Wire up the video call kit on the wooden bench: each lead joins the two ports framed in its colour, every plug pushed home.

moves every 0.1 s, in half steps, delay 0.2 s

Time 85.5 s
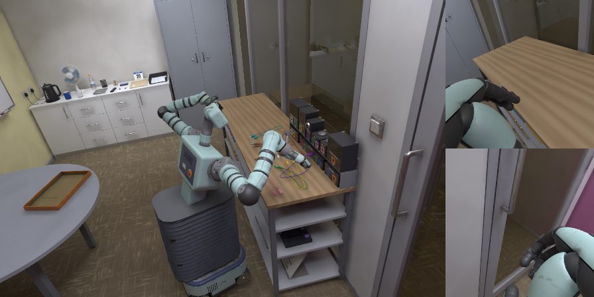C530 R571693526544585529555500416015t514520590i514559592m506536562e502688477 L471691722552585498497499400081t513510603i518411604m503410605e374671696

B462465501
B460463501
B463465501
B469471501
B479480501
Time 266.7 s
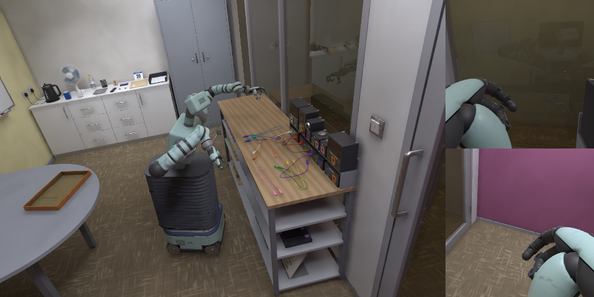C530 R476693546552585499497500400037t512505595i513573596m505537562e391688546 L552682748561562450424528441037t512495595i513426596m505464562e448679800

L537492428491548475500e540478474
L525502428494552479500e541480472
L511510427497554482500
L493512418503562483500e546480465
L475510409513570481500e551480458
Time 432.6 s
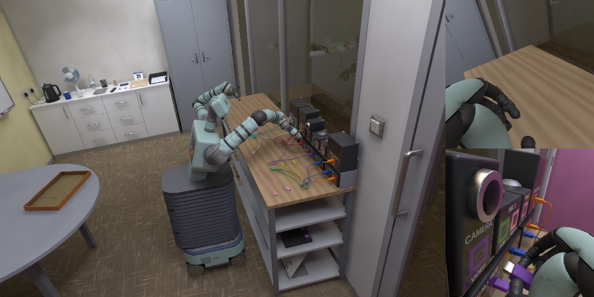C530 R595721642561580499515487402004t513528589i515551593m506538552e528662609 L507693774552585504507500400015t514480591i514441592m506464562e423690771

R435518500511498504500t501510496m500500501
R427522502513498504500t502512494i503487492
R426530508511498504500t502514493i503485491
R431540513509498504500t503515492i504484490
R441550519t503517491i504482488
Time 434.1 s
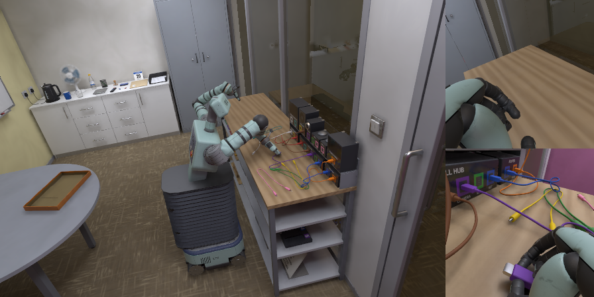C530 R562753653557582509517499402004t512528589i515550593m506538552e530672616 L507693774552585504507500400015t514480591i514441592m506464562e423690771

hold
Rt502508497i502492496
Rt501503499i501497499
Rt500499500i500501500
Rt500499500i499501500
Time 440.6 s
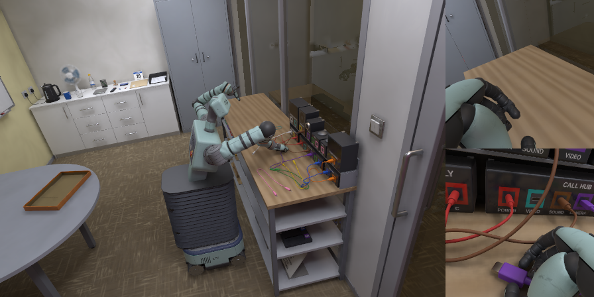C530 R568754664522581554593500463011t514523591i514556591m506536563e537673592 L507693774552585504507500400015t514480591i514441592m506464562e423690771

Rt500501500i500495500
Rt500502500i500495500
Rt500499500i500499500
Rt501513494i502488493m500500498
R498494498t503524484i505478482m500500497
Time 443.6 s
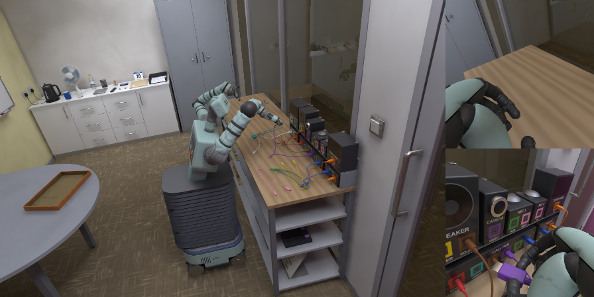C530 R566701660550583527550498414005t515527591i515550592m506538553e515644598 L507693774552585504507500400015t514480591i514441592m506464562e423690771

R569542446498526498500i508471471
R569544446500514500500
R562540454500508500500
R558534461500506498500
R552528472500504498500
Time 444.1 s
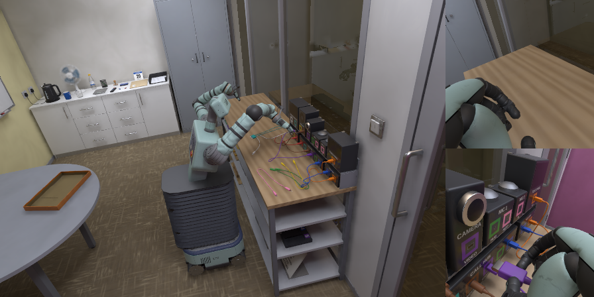C530 R584712647554583512526497403004t516528591i515551592m506538553e521652603 L507693774552585504507500400015t514480591i514441592m506464562e423690771

R546524483
R533516494
R520508498
R508500499t503528476i508471472
Rt502525480i507473476m500501499
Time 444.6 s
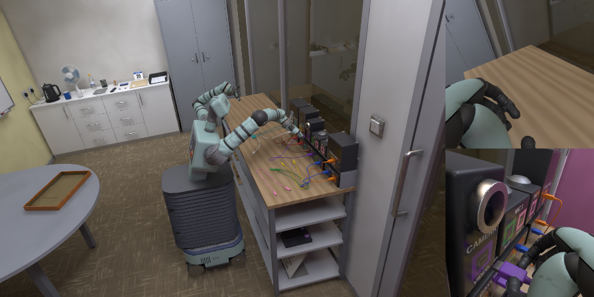C530 R597720642555583510523496403004t516528591i515551592m506538553e528660602 L507693774552585504507500400015t514480591i514441592m506464562e423690771

Rt502522484i506475480m500501498
Rt501518488i505478485
Rt500514491i504482488
R500498498t500515491m500500501
R506498497504500501500
R510498498506500501500
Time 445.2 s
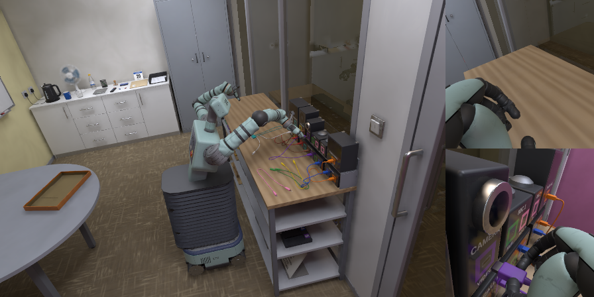C530 R597720642555583510523496403005t515527591i515550592m506539551e528661603 L507693774552585504507500400015t514480591i514441592m506464562e423690771

R510498498
R508496499
R506496499
R506498499
hold
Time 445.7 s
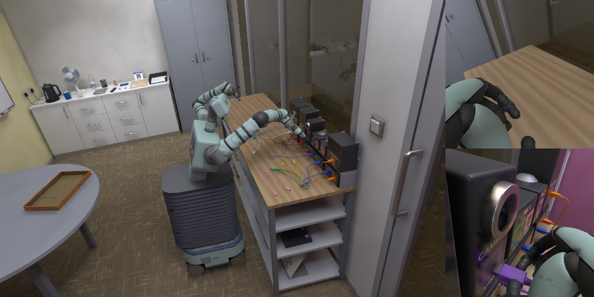C530 R600720642555583512523499403006t514526591i515550592m506539552e529662602 L507693774552585504507500400015t514480591i514441592m506464562e423690771

R502498500t503520489i505481486m500499501
R502498500500500502500t504523486i505478482
Rt505525483i506476479
Rt506528480i507474476
Rt507530477i507473473
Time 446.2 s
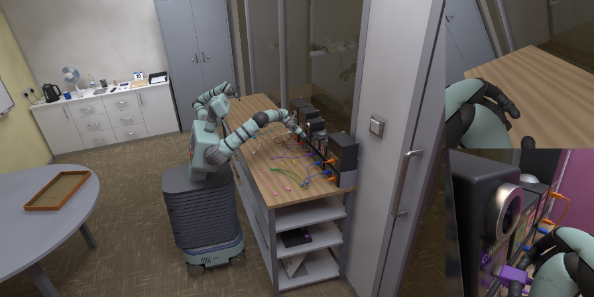C530 R601720642555583512523499403005t512526590i515550592m506538553e530663603 L507693774552585504507500400015t514480591i514441592m506464562e423690771

Rt507531475i508472471
R498498498
R493498497t507530476
R489498496t507529477
R487496496t506526481i507473475m500501499
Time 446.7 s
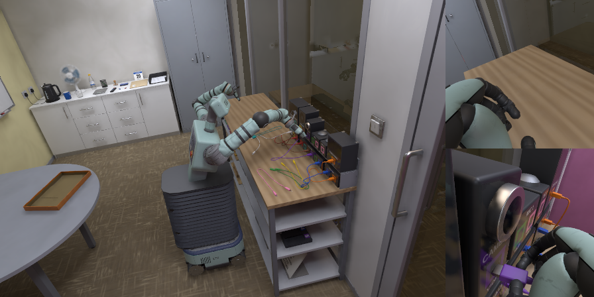C530 R601720642554583512523499403004t512527590i515551592m506538553e530663603 L507693774552585504507500400015t514480591i514441592m506464562e423690771

R489494496t506522485i506475479m500501498
R493496497t505519488i505478483
Rt504515491i504481487
Rt503515491i504482488
hold
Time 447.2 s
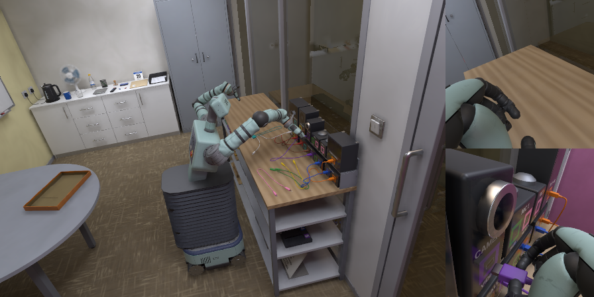C530 R599720642554583512523499403005t514527591i515551592m506539551e529661602 L507693774552585504507500400015t514480591i514441592m506464562e423690771

R497496496i504483488m500500501
hold
R499496496500504500500
R504494497502508500500
R506494499502508500500
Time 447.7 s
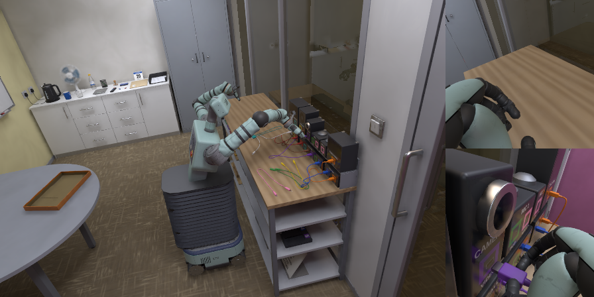C530 R599720642554583512523499403006t515526591i515550592m506539552e529661602 L507693774552585504507500400015t514480591i514441592m506464562e423690771

R506496499
R504496497
R504496497
Rt501520489i504481486m500499501
Rt502523486i505479483
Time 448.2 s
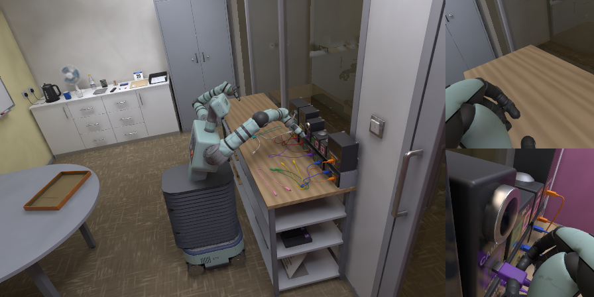C530 R600720642555583510518500402006t516526591i515550592m506539552e529663604 L507693774552585504507500400015t514480591i514441592m506464562e423690771

Rt503526483i506477480
Rt503528480i506475477
Rt504531477i507473474
Rt504532475i508473472
Rt504531474i508472472
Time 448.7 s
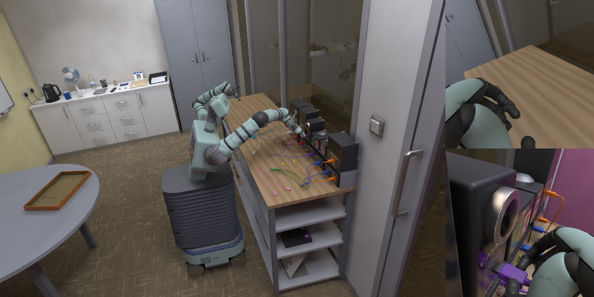C530 R600719642555583510518500402005t516526591i515550592m506538553e529663604 L507693774552585504507500400015t514480591i514441592m506464562e423690771

R499498496
R495498495
R491498496
R487496496t504527478i508472473
R489496496t503524482i507474477m500501498
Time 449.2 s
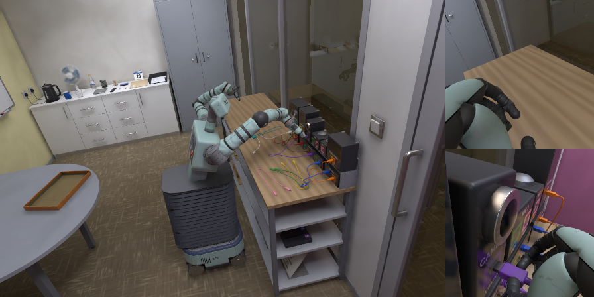C530 R600720642555583510518500402004t516528591i515551592m506538553e529662604 L507693774552585504507500400015t514480591i514441592m506464562e423690771

R493496497t502521486i506476482
Rt500517489i505479485
Rt500515491i504482488
hold
Rm500500501
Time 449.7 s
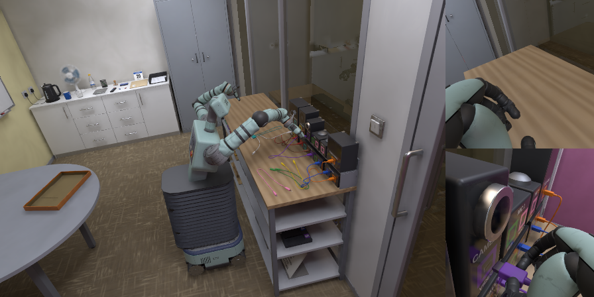C530 R598719642555583510518500402005t516527591i515550592m506539551e529662603 L507693774552585504507500400015t514480591i514441592m506464562e423690771

hold
R502496500502490498500
R504496501502480498500
R504496499502486500500
R506496499
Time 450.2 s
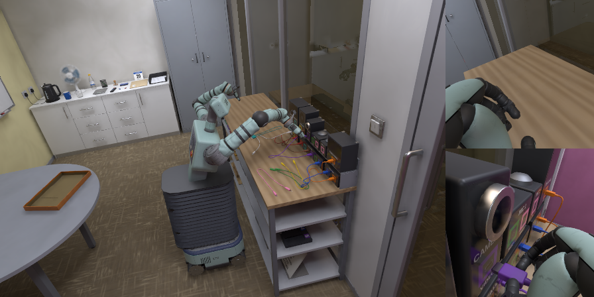C530 R599719642555582512522500402006t516526591i515550592m506539552e529661602 L507693774552585504507500400015t514480591i514441592m506464562e423690771

R506496499
R504498499
Rt501518490i504482487m500499501
Rt502521487i505479484
Rt502524485i505477481
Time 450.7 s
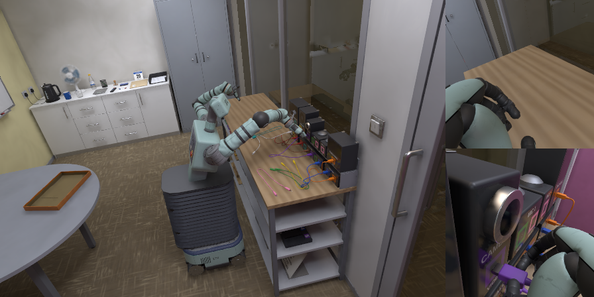C530 R600719643554582516527501404006t515526591i515550592m506539552e529662600 L507693774552585504507500400015t514480591i514441592m506464562e423690771

Rt503527482i506475478
Rt504529478i507473474
R502496500t505531475i508472471
hold
hold
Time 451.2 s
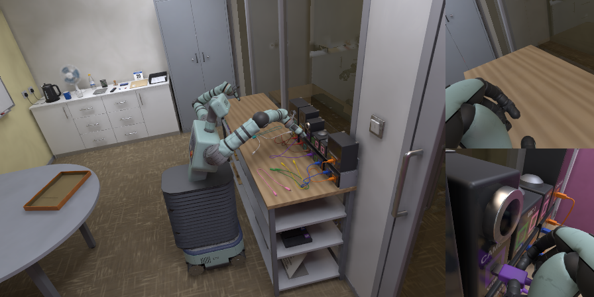C530 R600719642554582516527501404005t514526591i515550592m506538553e529662600 L507693774552585504507500400015t514480591i514441592m506464562e423690771

Rt505529477i508472472
R504498499t504525482i507473477
R504498501t503522485i506475480
R505500503500498498500t504521487i506476482
Rt503520488i505478483
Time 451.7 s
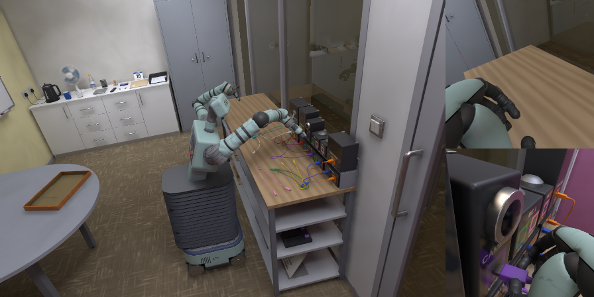C530 R601719643554582516527501404004t514528591i515551592m506538553e530662601 L507693774552585504507500400015t514480591i514441592m506464562e423690771

R504500501500500500500t504519489i505478484
Rt504518489i505479484
Rt505518490i505480485
Rt505518490
Ri505480486
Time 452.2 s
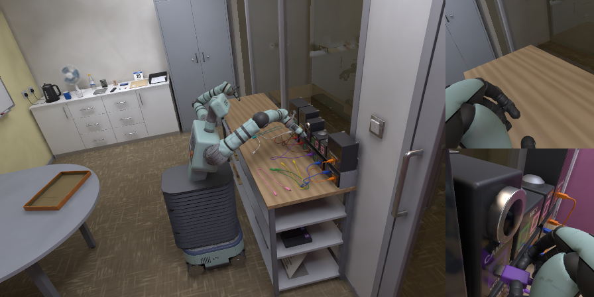C530 R601719643555582516528501404005t512527590i515551592m506538553e530662601 L507693774552585504507500400015t514480591i514441592m506464562e423690771

R500498500t506524485i506476480
R498498498t507530477i508472472
R495498497t507530476i508472471
R491496496t507531476i508471471
R489494494t507529478i508472473
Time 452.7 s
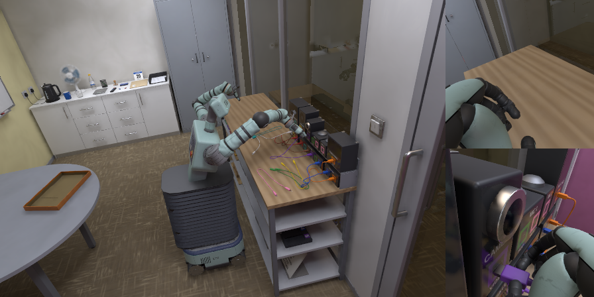C530 R601719643555582516528501404005t513526591i515550592m506538553e530662601 L507693774552585504507500400015t514480591i514441592m506464562e423690771

R488494492t506526482i506474477m500501498
R489496494t505522485i505476481
Rt504519489i504479485
Rt503516491i503482488
hold
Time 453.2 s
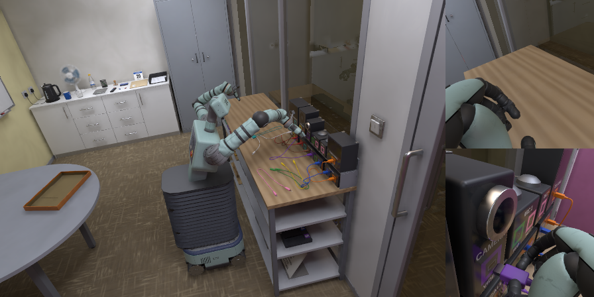C530 R599719642555582516528500404005t514527591i515550592m506538551e529660599 L507693774552585504507500400015t514480591i514441592m506464562e423690771

Ri503482488m500500501
hold
R499498496500502500500
R505498495500512502500
R507498495500516502500
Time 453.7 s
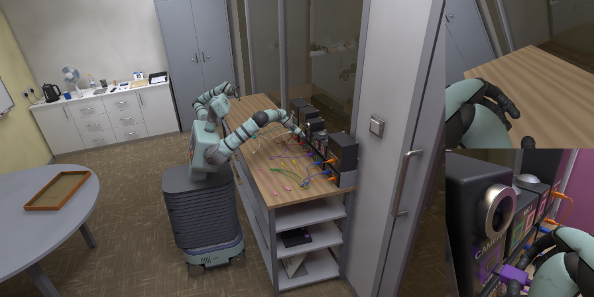C530 R599719642555582516528500404006t514526591i516550592m506539551e529660599 L507693774552585504507500400015t514480591i514441592m506464562e423690771

R507498497t504519490i504482487m500499501
R506498499t503517491i503483488
R506496499
Rt502519490i504482488
Rt503522487i505479484
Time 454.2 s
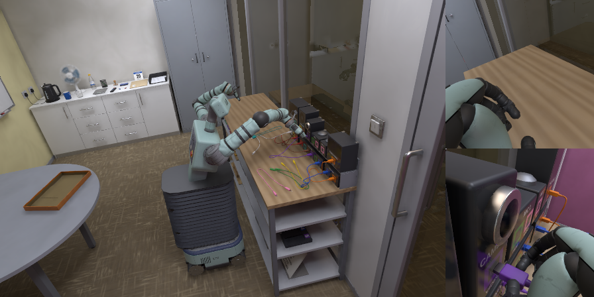C530 R601720642555583512520501402005t515526591i515550592m506538552e529662603 L507693774552585504507500400015t514480591i514441592m506464562e423690771

R504500499t504525484i506477481
Rt504528480i506475478
R504498497t505530477i508473475
Rt505532474i508472472
hold
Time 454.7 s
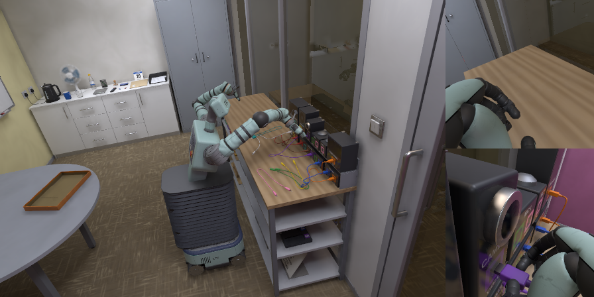C530 R601719642555583512520501402005t515526591i515550592m506538553e529663603 L507693774552585504507500400015t514480591i514441592m506464562e423690771

R502498498i508472471
R495498497
R491498496
R489498494t505529476i508471472
R489496494t504526481i507473477m500501499
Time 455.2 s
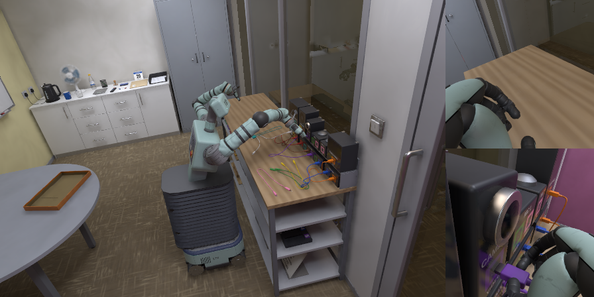C530 R601719642555582512520501402004t515527591i515551592m506538553e529662603 L507693774552585504507500400015t514480591i514441592m506464562e423690771

Rt503523484i506476480m500501498
R496496499t502519488i505479485
Rt502516491i504482488
Rm500500501
hold
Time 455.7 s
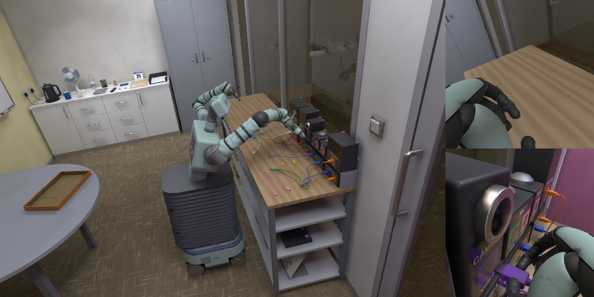C530 R599719641555582512520501402005t515527591i515551592m506539551e529661602 L507693774552585504507500400015t514480591i514441592m506464562e423690771

hold
R500496500502494498500
R503494504503486493500
R504494501500488492500
R506494499501494496500
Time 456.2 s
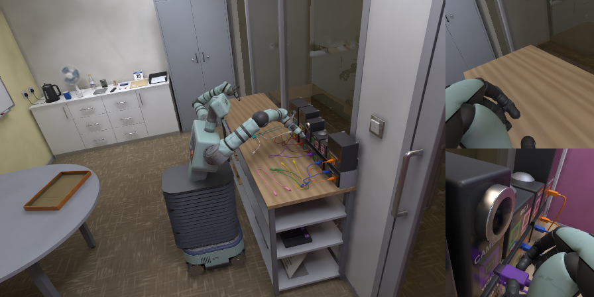C530 R599719642555582513521501402006t515526591i515550592m506539552e529661601 L507693774552585504507500400015t514480591i514441592m506464562e423690771

R506496499
R506498499500500500500
Rt502520489i504481487m500499501
R504498499t503523486i505478484
Rt504526483i506476480
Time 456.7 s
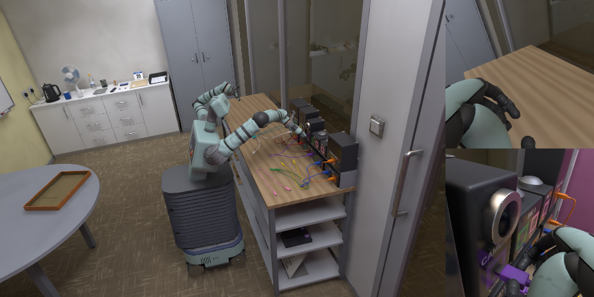C530 R601719643557580517528501404006t515526591i515550592m506539552e529661600 L507693774552585504507500400015t514480591i514441592m506464562e423690771

Rt505528480i507474477
Rt506531475i508472472
Rt506532474i508472471
hold
R497498496
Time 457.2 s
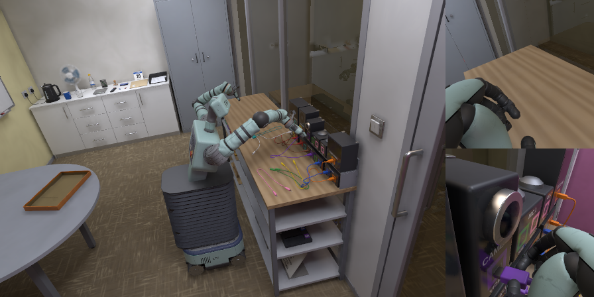C530 R601719643557580517528501404005t514526591i515550592m506538553e529661600 L507693774552585504507500400015t514480591i514441592m506464562e423690771

R493498495
R489496496t505529476
R487496496t503526480i507472475m500501499
R489496496t502523484i506474479m500501498
Rt501519487i505477483
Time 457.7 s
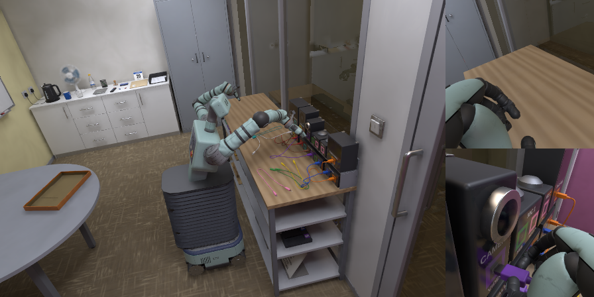C530 R600719642557580517528501404004t516528591i515552592m506538553e529661599 L507693774552585504507500400015t514480591i514441592m506464562e423690771

Rt501515491i504480487
Ri504481487
hold
Rt501517490i504483488m500499501
R498496498502500498500
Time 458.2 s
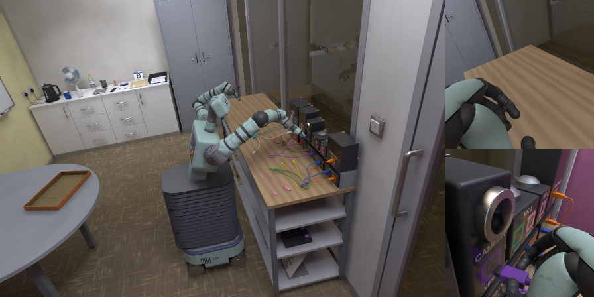C530 R599719642557580517528501404005t516526592i515550592m506539551e529660599 L507693774552585504507500400015t514480591i514441592m506464562e423690771

R502498498504502489500
R506498497505504483500
R506498497504504487500
R504496499
R504496499
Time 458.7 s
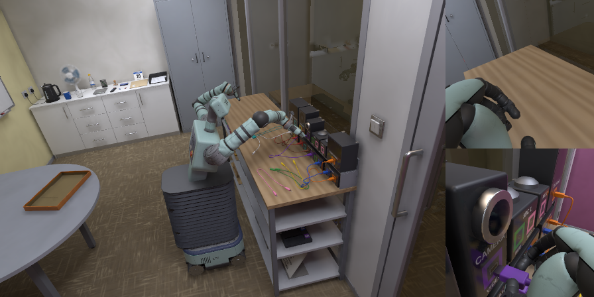C530 R600719642563575518526501404005t516526591i515550592m506538552e529660599 L507693774552585504507500400015t514480591i514441592m506464562e423690771

R506496499
Rt501521488i505480486m500500501
Rt502524485i506478482
Rt503527482i506476479
Rt504529479i507474476
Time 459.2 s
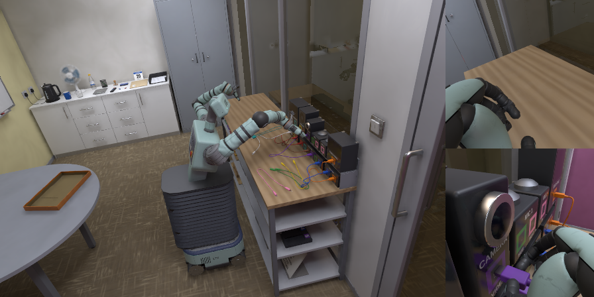C530 R601719642565574518525501403005t515526591i515550592m506538552e529661600 L506693774552585504507500400015t514480591i514441592m506464562e423690771

Rt504532474i508472471
hold
hold
Rt505531474
hold
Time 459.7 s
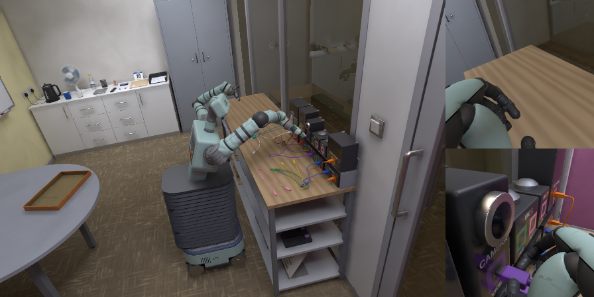C530 R601719643565574518525501403005t515527591i515550592m506538553e529661600 L507693774552585504507500400015t514480591i514441592m506464562e423690771

hold
hold
hold
hold
Rt505529475i508470469
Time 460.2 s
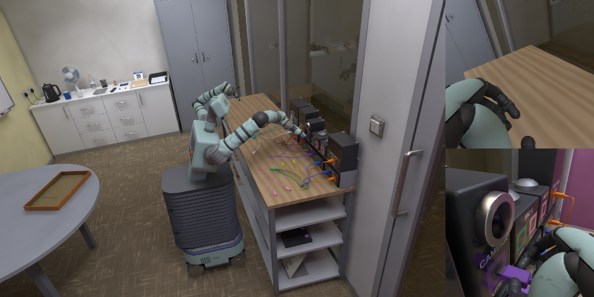C530 R601719643565574518525501403004t514528591i515552592m506538553e529661600 L507693774552585504507500400015t514480591i514441592m506464562e423690771

hold
hold
hold
hold
R499498496
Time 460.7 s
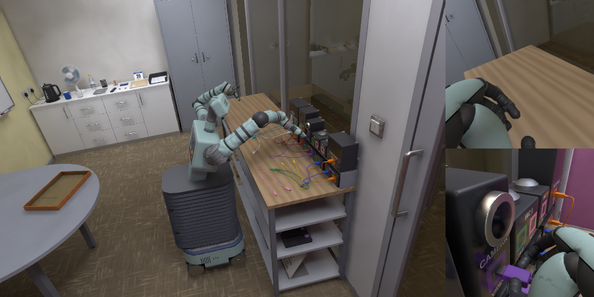C530 R601719643565574518525501403004t514528591i515552592m506538553e529661600 L507693774552585504507500400015t514480591i514441592m506464562e423690771

R495498495
R493500497
R496500499t505526480i507471474m500500499
Rt504523484i506473478m500501498
R500498498t503520487i505475482
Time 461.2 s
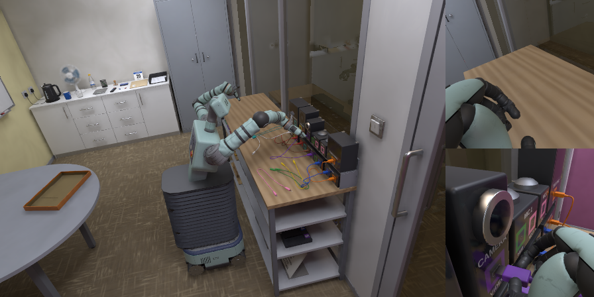C530 R601719642565574518525501403004t514528590i515552592m506538553e529661599 L507693774552585504507500400015t514480591i514441592m506464562e423690771

Rt502516491i504479486
R502498498t502515491i504481487
R504498497
Rm500499501
R502496500t503520489i505479485
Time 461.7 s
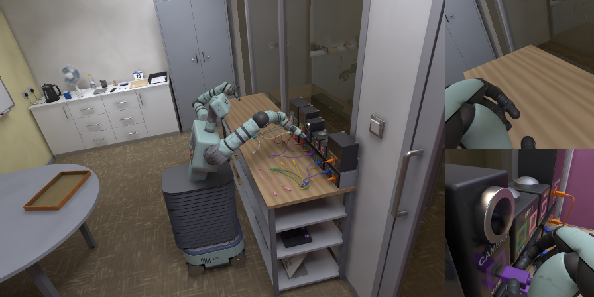C530 R601720643565574518525501403005t515527591i515550592m506539551e529661600 L507693774552585504507500400015t514480591i514441592m506464562e423690771

R502498500t504523486i506477482
Rt504526483i506475478m500500501
R502498498t505529479i507474475
Rt506531476i508472472
Rt506532475i508471470
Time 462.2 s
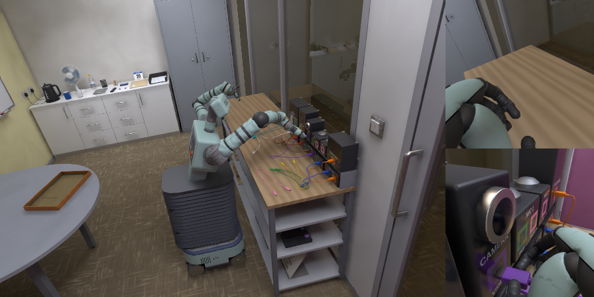C530 R601720643565574518525501403005t514526591i515550592m506538552e530662600 L507693774552585504507500400015t514480591i514441592m506464562e423690771

hold
Rt507531475
hold
hold
hold
